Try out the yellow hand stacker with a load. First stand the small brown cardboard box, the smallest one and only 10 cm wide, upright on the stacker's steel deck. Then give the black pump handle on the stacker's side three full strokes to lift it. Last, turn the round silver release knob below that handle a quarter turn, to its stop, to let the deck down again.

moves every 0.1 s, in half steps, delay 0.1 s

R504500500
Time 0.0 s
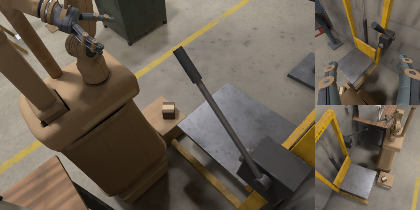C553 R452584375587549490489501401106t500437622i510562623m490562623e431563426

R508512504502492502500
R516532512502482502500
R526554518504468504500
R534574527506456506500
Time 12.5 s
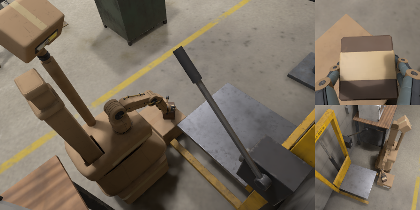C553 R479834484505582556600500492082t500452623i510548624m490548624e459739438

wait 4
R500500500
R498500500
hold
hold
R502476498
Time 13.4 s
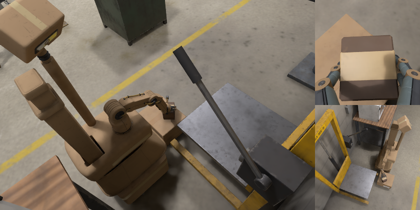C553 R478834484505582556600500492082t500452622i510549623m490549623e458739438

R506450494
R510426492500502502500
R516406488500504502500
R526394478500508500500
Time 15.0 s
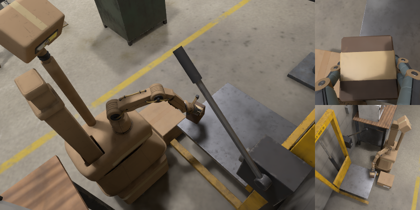C553 R529791444536582543575501434082t500452622i510549623m490548623e474705413

R555528459498516498500
R534534475498508498500
R518534486
R510520494500502498500
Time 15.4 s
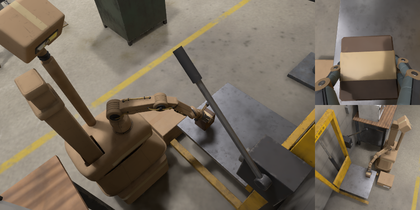C553 R539798436541583539569501427082t500452622i510549623m490548623e476717410

hold
hold
hold
hold
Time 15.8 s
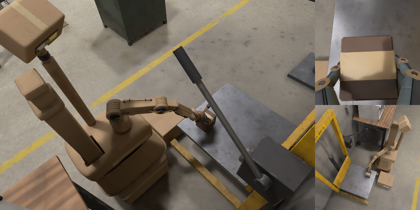C553 R540799436541582539568500427082t500452622i510549623m490548623e476719410

R500500500
R500504500
R500508500
R500510500
R500510500
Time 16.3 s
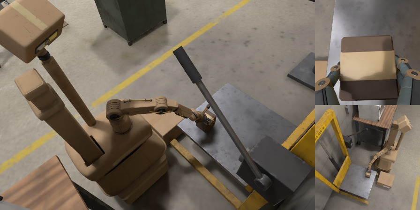C553 R540801436541582539568500427082t500452622i510549623m490548623e475720410

R500510500
R500510498
R500500500
R500498500
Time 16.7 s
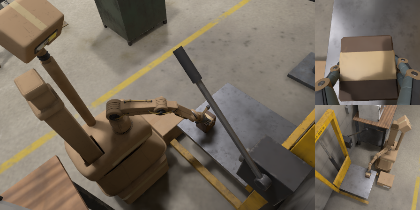C553 R540802436542582539568500427082t500452622i510548623m490548623e475722410

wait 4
Rt500530498i500474499m500474499
Rt500514501i500488501m500488501
Rt500499500i500501500m500501500
hold
Rt500499500i500501500m500501500
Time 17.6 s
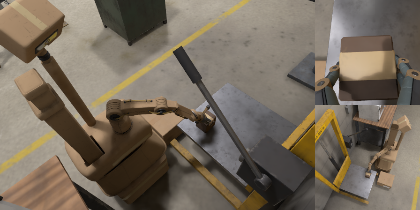C553 R540802436542582539568500427088t500448622i510551623m490551623e475721410

Rt500499500i500501500m500501500
Rt500498500i500503500m500503500
Rt500492500i500510500m500510500
Rt500488500i500510500m500510500
Rt500491501i500508500m500508500
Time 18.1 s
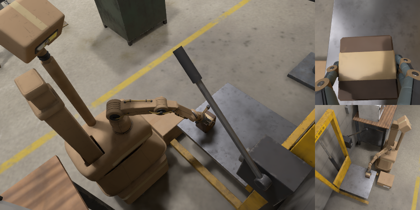C553 R540802436542582539568500427104t500441622i510559623m490559623e475721410

Rt500495500
hold
Rt500501500
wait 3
R502496500
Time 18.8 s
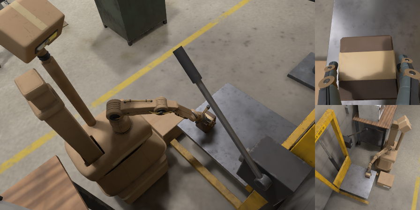C553 R540802436542582539568500427106t500437622i510563623m490563623e475721410

R502490500e498490500
R500484500e500484500
R500478500e498478502
R500472500e498470500
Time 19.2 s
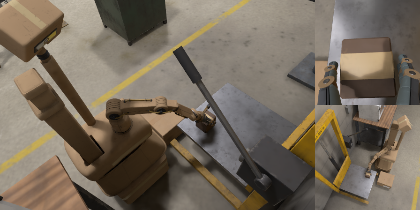C553 R540799436542582539568500427106t500437622i510563623m490563623e475718410

R500466500e500464500
R500460500e500458502
R500452500e500450500
R500452500e500450500
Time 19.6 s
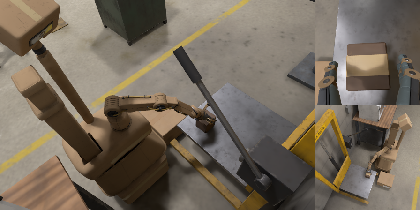C553 R540790436542582539568500427106t500437622i510563623m490563623e475709410

R500464498e500464500
R500466500e498466500
R500456500e500456500
R500456500e500454500
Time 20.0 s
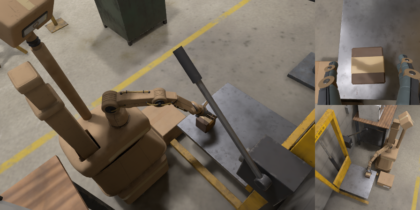C553 R540781436542582539568500427106t500437622i510563623m490563623e475699410

R500466500e500466500
R500466500e498464500
R500460500e500460502
R500456500e500456500
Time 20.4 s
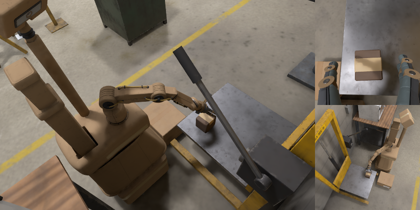C553 R540772436542582539568500427106t500437622i510563623m490563623e475691410

R500456500e500456500
R500456500e500456500
R500456500e500456500
R500456500e500456502
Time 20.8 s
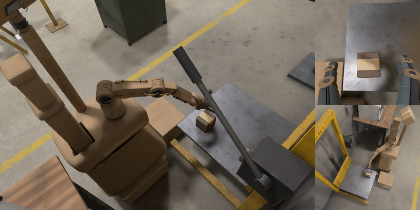C553 R540762436542582539568500427106t500437622i510563623m490563623e475681410

R500458500e500458500
R502458500e498458498
R502458498e500460500
R500456498e500456500
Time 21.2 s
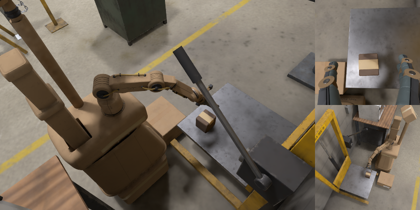C553 R540753436542582539568500427106t500437622i510563623m490563623e475671410

R500456500e500454500
R500464500e500464500
R500464500e500464500
R500460500e500460500
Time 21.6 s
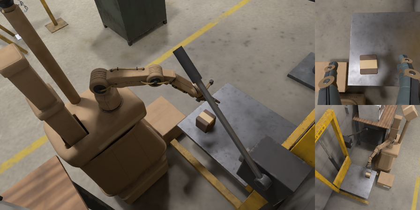C553 R540743436542582539568500427106t500437622i510563623m490563623e475662410

R500458500e500458500
R500458500e500458502
R500456500e500456500
R502454500e500454500
